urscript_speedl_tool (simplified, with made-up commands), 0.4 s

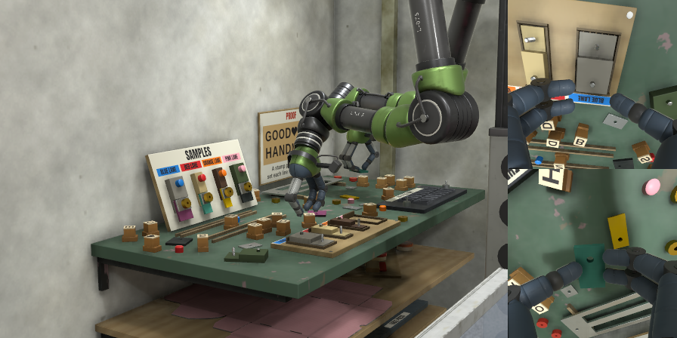R 318 355 2192, -1 100 0, -85 -1 -52, 21, tips 0 -19 129, 12 19 130, -12 18 131. L 112 355 1598, 1 100 3, -56 3 -83, 35, tips 0 27 129, 12 -26 131, -12 -25 131. Base. Camera 435, 0 16 99, 100 1 0

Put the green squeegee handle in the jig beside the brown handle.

right: speedl(in_tool([0.046, 0.193, 0.003, -0.34, -0.51, 1.07]), a=5)
right: rq_move(243)
right: set_thumb([0.000, 0.000, 0.000])
right: set_index([0.000, 0.000, 0.000])
right: set_middle([0.000, 0.000, 0.000])
left: speedl(in_tool([-0.062, 0.160, -0.005, -0.01, 0.00, -0.44]), a=5)
left: rq_move(145)
left: set_thumb([0.000, 0.013, 0.009])
left: set_index([0.000, -0.013, 0.009])
left: set_middle([0.000, -0.014, 0.009])
set_base([0.000, 0.000, 0.000])
